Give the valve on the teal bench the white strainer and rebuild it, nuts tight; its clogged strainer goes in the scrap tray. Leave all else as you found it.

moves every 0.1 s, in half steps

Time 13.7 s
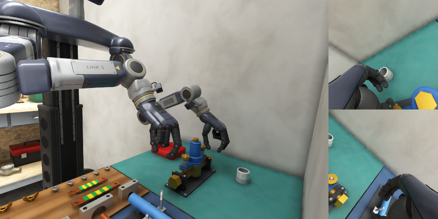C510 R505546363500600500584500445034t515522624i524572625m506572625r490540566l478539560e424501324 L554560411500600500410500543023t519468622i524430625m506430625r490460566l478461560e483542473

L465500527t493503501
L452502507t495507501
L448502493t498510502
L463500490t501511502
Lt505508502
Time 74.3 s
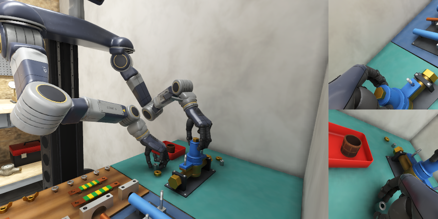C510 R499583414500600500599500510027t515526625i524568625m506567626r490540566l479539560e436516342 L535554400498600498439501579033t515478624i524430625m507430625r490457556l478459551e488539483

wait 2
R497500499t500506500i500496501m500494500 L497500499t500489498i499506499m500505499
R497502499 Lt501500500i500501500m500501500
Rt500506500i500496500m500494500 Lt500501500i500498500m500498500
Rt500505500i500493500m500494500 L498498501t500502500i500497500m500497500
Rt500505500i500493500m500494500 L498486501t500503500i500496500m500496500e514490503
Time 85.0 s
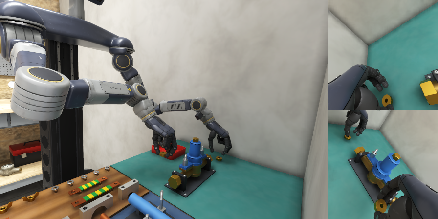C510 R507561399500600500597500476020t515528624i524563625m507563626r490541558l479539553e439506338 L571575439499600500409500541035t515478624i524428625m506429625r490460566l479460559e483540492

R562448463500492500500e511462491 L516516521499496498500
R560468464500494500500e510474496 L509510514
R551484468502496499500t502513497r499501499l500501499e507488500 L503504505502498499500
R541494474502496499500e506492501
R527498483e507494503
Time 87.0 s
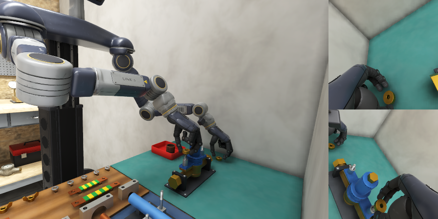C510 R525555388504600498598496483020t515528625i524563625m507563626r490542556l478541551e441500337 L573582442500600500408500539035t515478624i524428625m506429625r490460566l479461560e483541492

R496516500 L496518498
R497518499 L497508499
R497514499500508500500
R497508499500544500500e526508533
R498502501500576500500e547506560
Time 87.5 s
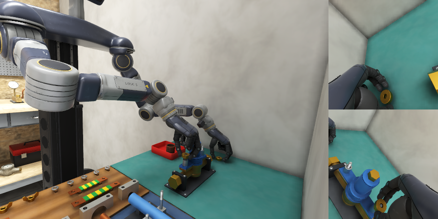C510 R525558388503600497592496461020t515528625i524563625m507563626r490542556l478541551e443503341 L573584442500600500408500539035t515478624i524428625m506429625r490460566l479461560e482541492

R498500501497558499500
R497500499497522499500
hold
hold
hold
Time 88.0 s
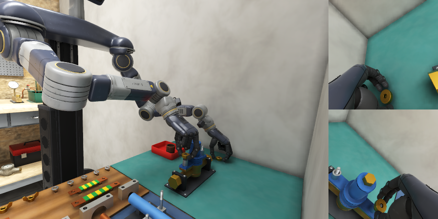C510 R525558388502600496584496445020t515528625i524563625m507564626r490542556l478541551e448503347 L573584442500600500408500539035t515478624i524428625m506429625r490460566l479461560e482541492

R497502499500500500500t501510498i499495499m499496498r500501500 L498500501t500495500i500504500m500504500
R498504501t500503499i500498499m500499499 L498502501500502500500i500505500
Rt500499500i500501500m500501500r500499500 Lt500495500m500504500
R502502499t500498500i500502500m501502500r500499500 L499498498500498500500t500495500i500505500m500504500
R521502503t501497500i500504500m500503500 Lt500495500i500505500m500504500
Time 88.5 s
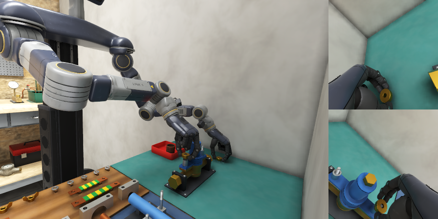C510 R526559388502600496584496445025t513525625i524565625m507565626r490542556l478541551e448503347 L573584442500600500408500539023t515472625i524434625m506434625r490460566l479461560e482541491

R541500505t501496500i500505500m500505500 Lt500495500i500505500m500504500
R543498494t502499500i500505500m500505500r500500503l500499501 L498498501t500501500i499500500m500505500
R537498479t502503499m500504500r500499504l501498505 Lt500497499i499502499m500501500
R521496466r500499508l500499504 Lt501492498i499504499m500501499r500499499l500499499
R502496458t499506499r500499506l500499503 Lt501486496i499506498m500502498r500500497l501500497
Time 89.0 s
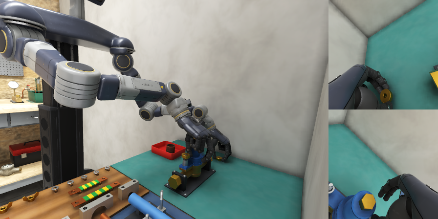C510 R535559386502600496584496445036t519519625i524570625m507571625r490541561l478540554e451502351 L574584443500600500408500539021t515472625i524435625m506436625r490460566l478461559e482541491

R480496461t496505499l500501503e481498470 L496488498t501489498i499505499m500502499
R464498473r500500502l500500503e477500467 L493476497500502500500t501491498m500503499r500500497l501499497
R456502495t492498500r500500502e481506477 L488462496499512498500r500500497l501499497
R459504517t494494501 L483454492499522498500i499507499r500500497
R472504534t496492502l501500501 L478454488500528500500t501491498r500500497l500500498
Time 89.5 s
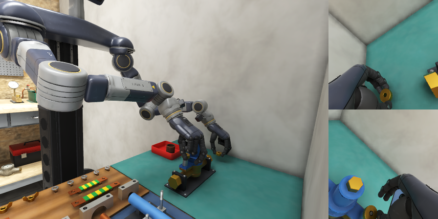C510 R527559382502600496583496445027t511529623i524570625m507571625r490540566l478540558e446503344 L571576440501600500413501549020t515470624i524435626m506436625r490460561l479460555e482540493

R492502543t499490502l501500501 L474458486500532500500t501490497i499507498m500504498r500500497l500500498
R515500538t503491502 L475464483500532500500t501489497l500500498
R530500528t508495501l500500501 L478468483500526500500i499507497m500505498r500499498l500499498
R537498505t510501501 L484478489499518503500t501488497m500504499
R534496483t509506500l500499501 L487486491499510503500r499499498l500499499
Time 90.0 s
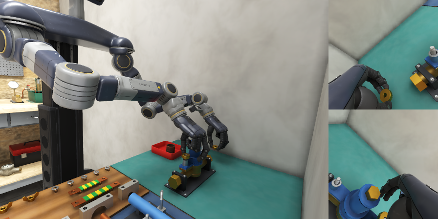C510 R532559389502600496584496446043t513513625i524570625m507571625r490540566l478540559e450503351 L566568437500600500426500567020t514471624i524435625m506436625r491459558l479459552e485538495

R521496466t505509499e500490493 L491492494500504500500r499499499l500499499
R502496458t501510499e492490479
R481496462t498509499
R464498473t493506499 Lr500498499
R456502495t491500500
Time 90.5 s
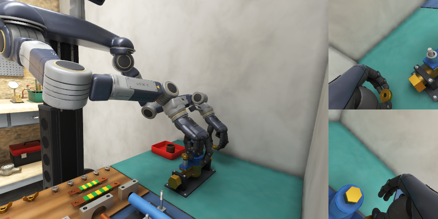C510 R532559381503600496583496445026t522530623i524570625m507571625r490540566l478539560e448502346 L565568436500600500427500569020t514470624i524435625m506436625r490458557l478458551e485538495

R457504515t491495501
R474504533t494491502
R492504543t498488502
R512502542t502488502 L499498503
R529500531t508491502
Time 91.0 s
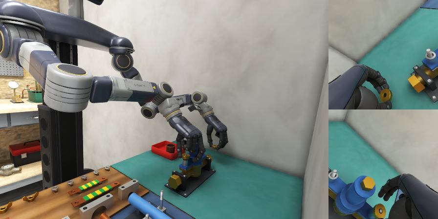C510 R528560388502600496584496445040t505516624i524570625m507571625r490540566l478539560e448504348 L565567436500600500427500569020t514470624i524435625m506436625r490457556l478458551e485538495

R538498507t512499501
R535498485t511505500e514484510
R522496467t507509499e500488493
R502496458t502510499e488500481
R479498463t498508499e479504471
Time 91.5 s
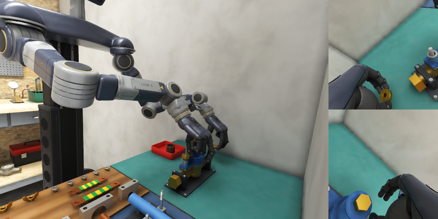C510 R535559383502600496584496445033t524523624i524570625m507571625r490540566l478539560e450502349 L566568437500600500427500569020t514470624i524435625m506436625r490457556l478458551e485538495

R464500473t494505500
R456502495t492500501
R456504516t490494501
R465504539t492489502
R476504551t496485503
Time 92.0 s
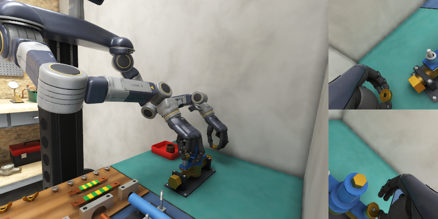C510 R526559384502600496583496445027t509528623i524570625m507571625r490540566l478539560e446504345 L565568436500600500427500569020t514470624i524435625m506436625r490457556l478458551e485539495

R487504539t501486503
R495500518t505491501
Rt504500500
Rt503504500
Rt502505500
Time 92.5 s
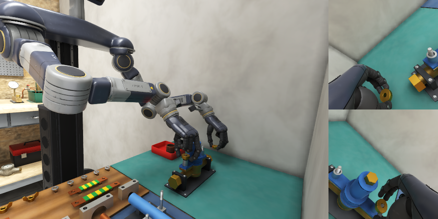C510 R525560388502600496584496445035t514521625i524570625m507571625r490540566l478539560e447505347 L565568437500600500427500569020t514470624i524435625m506436625r490457556l478458551e485539495

R497498499
hold
L497498499
hold
hold
hold
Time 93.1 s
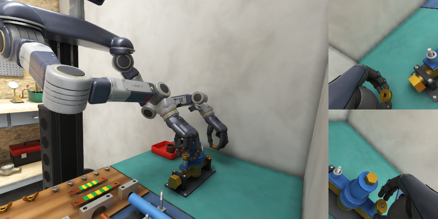C510 R525560388502600496584496445033t515523625i524570625m507571625r490540566l478539560e447505347 L565568436500600500427500569020t514470624i524435625m506436625r490457556l478458551e485539495

R504500495
R512500493
R522498500e513490513
R531498508t501503499e521486522
R537498498t502506499
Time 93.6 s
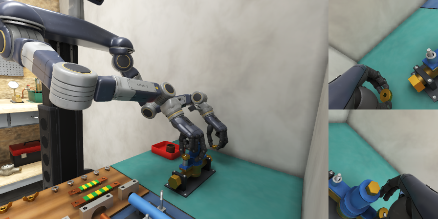C510 R530560389502600496584496445039t514517625i524570625m507571625r490540566l478539560e450503350 L565567436500600500427500569020t514470624i524435625m506436625r490457556l478458551e485538495

R536498482t502509499
R521496466t500509499
R499496458t498508499 L496496498
R478498465t497504499
R463500479t497500499
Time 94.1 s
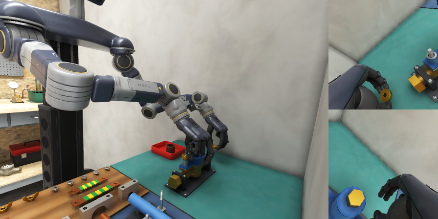C510 R532560381502600496584496445026t516529623i524570625m507571625r490540566l478539560e448503347 L565568436500600500427500569020t514470624i524435625m506436625r490457556l478458551e485539495

R460500500t498496500
R464500518t499494501e493502493
R479502534t500492502e505500508
R495504541t502490502e517500523
R513502539t505491502
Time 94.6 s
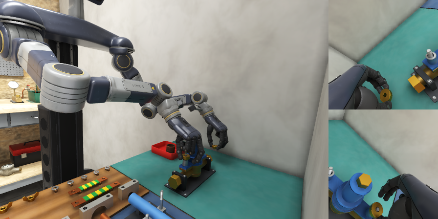C510 R527560386502600496584496445035t508520624i524570625m507571625r490540566l478539560e447504346 L565567436500600500427500569020t514470624i524435625m506436625r490457556l478458551e485538495

R531500530t509496501 Lt502488497i500506499m500505498
R539498506t510502501
R535496485t507506500
R519496467t503508500
R500496460t500507499
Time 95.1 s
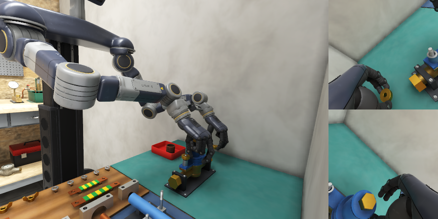C510 R535560385502600496584496445035t522521625i524570625m507571625r490540566l478539560e450503351 L566568437500600500427500569020t515470624i525435626m506436625r490457556l478458551e485538495

R480498465t497505499
R464498478t494503499e479502471
R457500496t492498500e483502477
R456502513t492494501e488506489
R461502520t494490502e491508494
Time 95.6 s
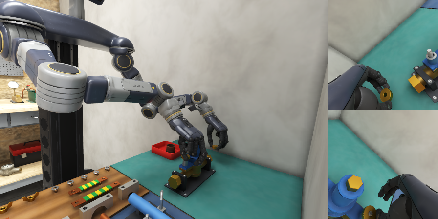C510 R527560381502600496583496445025t514531623i524570625m507571625r490540566l478539560e446504344 L565567436500600500427500569020t515470624i525435626m506436625r490457556l478458551e485538495

R469500522501496502500t498488502e492506495
R487498527501488502500t499491501
R501498532503480501500t502498500
R505498523504476502500t502501500
R500498507504476502500t502502500
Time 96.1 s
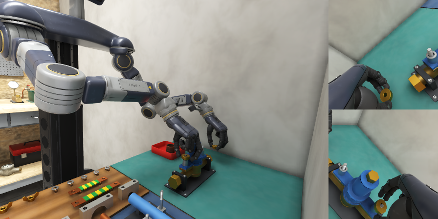C510 R525560388501600498591498459034t514521624i524570625m507571625r490540566l478539560e445505344 L565568436500600500427500569020t515470624i525435626m506436625r490457556l478458551e485538495

R497498499504474502500t501502500
R496498498504476502500t501501500e488492481
R497496499503486501500
R497498499
hold
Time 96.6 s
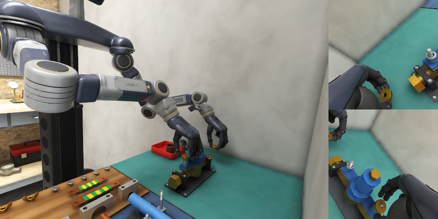C510 R525559388500600500596500472033t515523624i524570625m507571625r490540566l478539560e442504340 L565568436500600500427500569020t515470624i525435626m506436625r490457556l478458551e485538495

hold
R497500499t500505500i500495500m500495500
R497502499
Rt500505500i500495500m500494500
Rt500502500i500494500m500494500
Rt500499500i500495500m500494500
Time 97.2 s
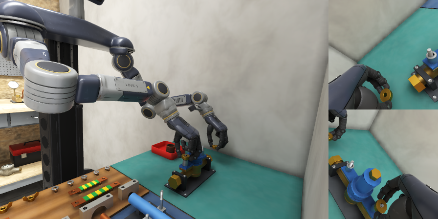C510 R525560388500600500596500471023t515526625i524564626m507565626r490540566l478539560e442504340 L565567436500600500427500569020t515470624i525435626m506436625r490457556l478458551e485538495

Rt500499500i500494500m500497500
Rt501507498i499497499m499496498
Rt502522494i498492497m499491496r500500498l501501498
Rt503533487i497487494m499486493r500500497
R497498499500506500500t504536485i497484493m499483492l501501497
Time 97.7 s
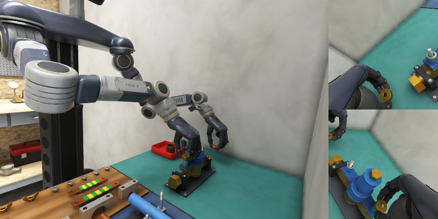C510 R525560388500600500596500472018t515528624i523561625m506563625r490540565l479539558e442504340 L565568436500600500427500569020t515470624i525435626m506436625r490457556l478458551e485538495

R497498499500542500500i498483494r500500497
R498498497500580500500r500500497l501500498e545506559
R499498498500596500500t503533486l500500498
R499498498497600499500m499482492r500500497l500500498
R497498499500600500500e548494595
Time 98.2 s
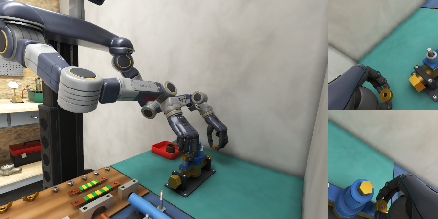C510 R525560388500600500556500417017t514529624i525559625m506563625r490540561l479540555e453506356 L565568436500600500427500569020t515470624i525435626m506436625r490457556l478458551e485539495

R496498498500594500500t505534485i496486494r500501497l500501498
R494498499500558500500
hold
R494498499500502500500t506533486i497484494m501481491r500501498l500501498
hold
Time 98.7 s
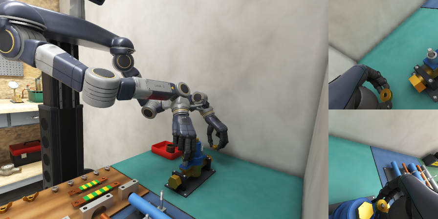C510 R525560388500600500514500401017t514529624i524560625m505563626r490541558l478541553e458504369 L565568436500600500427500569020t515470624i525435626m506436625r490457556l478458551e485538495

hold
R496496500t504526490i497488495m500486493r500501499
R497496499500500500500t501509498i499496499m499495498r500500501
Rt500499500i500501500m499501500l500500501
R497496499502498499500t500498500i500502500m499502500
